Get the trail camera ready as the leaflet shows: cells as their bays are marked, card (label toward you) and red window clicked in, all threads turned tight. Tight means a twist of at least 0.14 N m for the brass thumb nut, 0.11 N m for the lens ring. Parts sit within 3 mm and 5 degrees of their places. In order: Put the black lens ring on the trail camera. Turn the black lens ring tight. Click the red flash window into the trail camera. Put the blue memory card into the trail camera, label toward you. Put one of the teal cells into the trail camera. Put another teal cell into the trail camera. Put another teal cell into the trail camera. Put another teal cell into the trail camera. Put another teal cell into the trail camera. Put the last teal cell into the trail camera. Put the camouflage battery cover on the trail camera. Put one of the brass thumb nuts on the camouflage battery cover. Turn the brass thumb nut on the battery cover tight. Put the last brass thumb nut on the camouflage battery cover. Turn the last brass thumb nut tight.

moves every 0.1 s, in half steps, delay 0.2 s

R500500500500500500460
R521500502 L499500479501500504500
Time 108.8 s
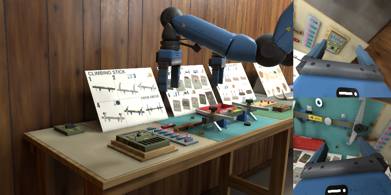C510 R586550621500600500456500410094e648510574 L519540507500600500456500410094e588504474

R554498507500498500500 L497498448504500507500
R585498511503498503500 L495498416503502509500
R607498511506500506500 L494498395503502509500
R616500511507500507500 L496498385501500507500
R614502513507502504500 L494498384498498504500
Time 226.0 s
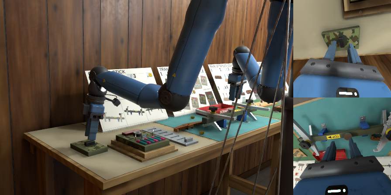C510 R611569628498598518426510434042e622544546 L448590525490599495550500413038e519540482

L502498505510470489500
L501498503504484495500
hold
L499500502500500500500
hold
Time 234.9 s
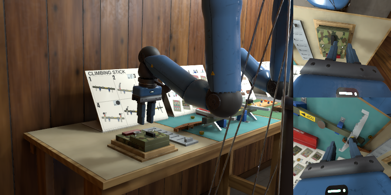C510 R585563604491598517492517402042e627538530 L496570509495600506422500437030e555537454

R421506423500424496500 L434500405496490503500
R436528435494432489500 L429500401495492502500
R453550449489444481500 L429500401494494504500
R473566468485456480500 L429502401494496504500
R492574483486468482500 L431502402492498503500
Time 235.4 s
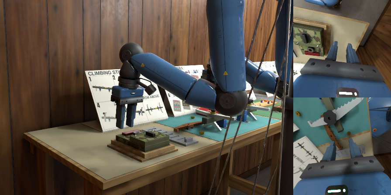C510 R565567584490599509558513419042e629539533 L478569484491599504427496432030e555538462

R498572495492484489500 L440500412493502501500
R501568498 L453500430
R501560498 L473500459497502501500
R501550498499500502500 L492500485
R502536501
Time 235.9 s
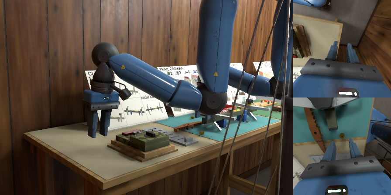C510 R563587580501600500573499432042e627539534 L463569462490599501427493432030e543539465

R502524501
R500512500
hold
hold
hold
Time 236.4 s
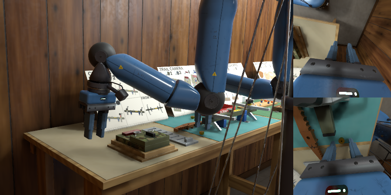C510 R563594580500600499573500432042e628539534 L462569462490599500426492433030e543539465

R500500500
R499510502
R498524504
R499528502
R500524500
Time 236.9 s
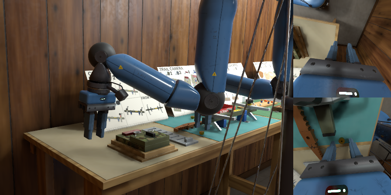C510 R563596580500600499573500432042e628539534 L462569461490599500426492433030e543539465

R500516500
hold
hold
R500500500500500500460
R500500500500500500460
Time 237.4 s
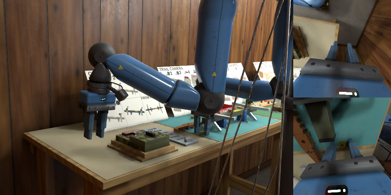C510 R563601581500600499573500432042e628539534 L462569461490599500427492433030e543539465

R500500500500500500460
R500498500500500500465
hold
hold
hold
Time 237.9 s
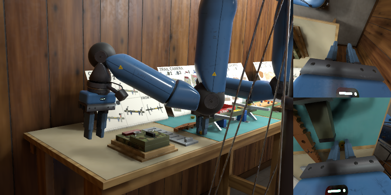C510 R563601581500600499573500432019e628539534 L462569461490599500427492433030e543539465

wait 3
R501486498
R501470498
R500452500
R500436500
R500416500
R498404499502496501500
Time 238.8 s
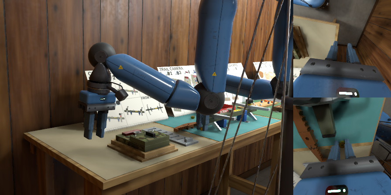C510 R563592580500600500573500432019e628539534 L462569461490599500426492433030e543539465

R486410493507476508500
R471426482511454514500
R451454464510436511500
R432478446509424504500
R418492435506416501500
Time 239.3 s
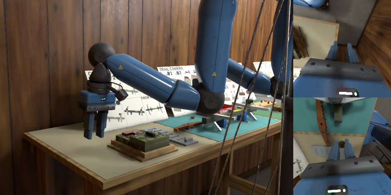C510 R558570578492600505587509452019e626539535 L462569461490599500426492433030e543539465

R411498430504412497500
R412500428503412495500
R412500428503414495500
R416500430503418495500
R420502431503424495500
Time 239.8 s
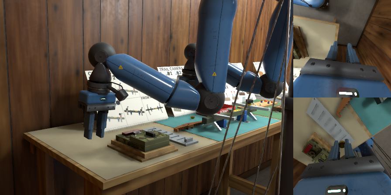C510 R536568559491600503595507531019e611538540 L462569462490599500427492433030e543539465

R426504437500432491500
R430510441500436491500
R435522445499440493500
R441534450500444496500
R457544464501454498500
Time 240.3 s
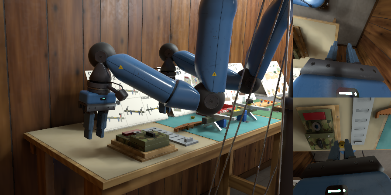C510 R515570542498600500554501584019e591533538 L462569461490599500427492433030e543539465

R476546480500466500500
R492530494499480502500
hold
hold
R500500500
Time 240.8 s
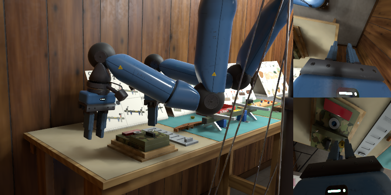C510 R506579535500600500524500597019e586531537 L462569461490599500426492433030e543539465

hold
R500506500
R502514501
R502518501
R502516501
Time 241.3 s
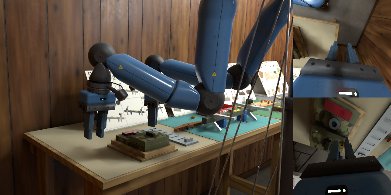C510 R506581535500600500524500597019e586531537 L462569461490599500426492433030e543539465

R502512501
R500510500
hold
R499500502500500500500
hold
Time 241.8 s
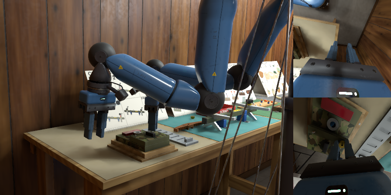C510 R507584535500600500524500597019e586531537 L462569461490599500427492433030e543539465

hold
R500500500500550500500
R499500502500600500500
R499500502500614500500
R500500500500614500500
R500500500500616500500
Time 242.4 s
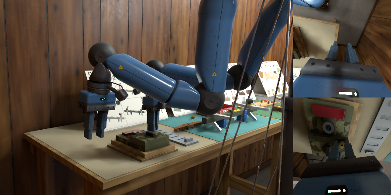C510 R507584535500600500566500575019e586531537 L462569461490599500427492433030e543539465

R500500500500616500500
R500500500500616500500
R502500501500616500500
R502500501500614500500
R500500500500614500500
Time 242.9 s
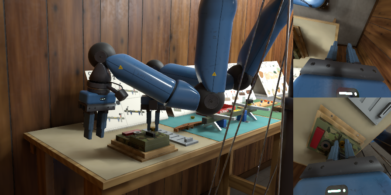C510 R507584535500600500596500473019e586531537 L462569461490599500426492433030e543539465

R500500500500616500500
R501500498500616500500
R501500498500616500500
R501500498500616500500
R500500500500616500500
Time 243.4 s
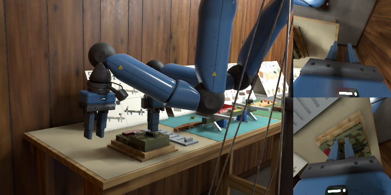C510 R507584535500600500519500402019e586531537 L462569462490599500426492433030e543539465

R500500500500614500500
R498500499500614500500
R498500499500616500500
R498500499500616500500
R498500499500616500500
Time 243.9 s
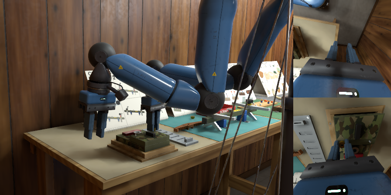C510 R507584535500600500420500440019e586531537 L462569461490599500426492433030e543539465

R498500499500616500500
R500500500500616500500
R500500500500616500500
R500500500500616500500
R499500502500614500500
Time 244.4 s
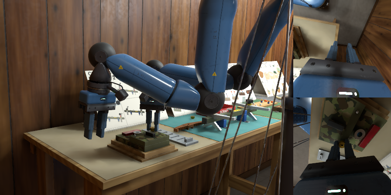C510 R507585535500600500411500546019e586531537 L462569461490599500427492433030e543539465

R499500502500606500510
R499500502500566500500
R500500500500524500500
hold
R500500500500490500500
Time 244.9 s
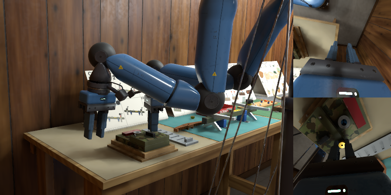C510 R507585535500600500476500597029e586531537 L462569461490599500427492433030e543539465

R500500500500448500500
R500500500500406500500
R500500500500388500500
R500500500500386500500
R500498500500384500500
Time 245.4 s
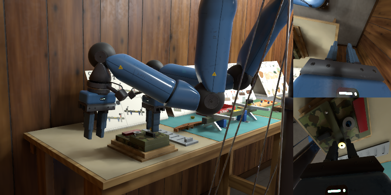C510 R507585535500600500433500574029e586531537 L462569461490599500426492433030e543539465

R503498499500382500500
R503500499500384500500
R500500500500384500500
R500500500500384500500
R500500500500384500500
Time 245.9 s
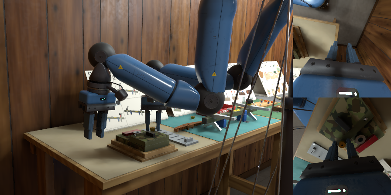C510 R507585535500600500404500472029e586531537 L462569461490599500426492433030e543539465

R500500500500384500500
R500498500500384500500
R500498500500384500500
R500500500500384500500
R500500500500384500500
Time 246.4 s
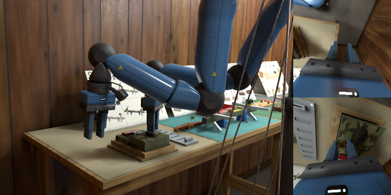C510 R507585535500600500483500401029e586531537 L462569461490599500426492433030e543539465

R500498500500384500500
R502498501500384500500
R500500500500384500500
R500500500500384500500
R501500498500384500500
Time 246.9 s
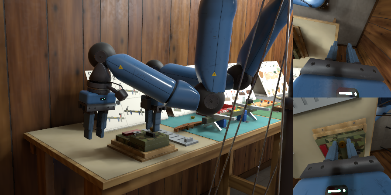C510 R507584535500600500582499442029e586531537 L462569461490599500426492433030e543539465

R501500498502384501500
R500500500502384501500
R502498501500384500500
R502498501500384500500
R500500500500384500500
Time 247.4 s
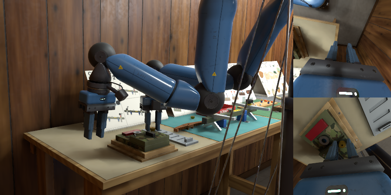C510 R507585535500600500588500548029e586531537 L462569461490599500426492433030e543539465

R500500500500392500487
R500500500500434500500
R500500500500478500500
hold
hold
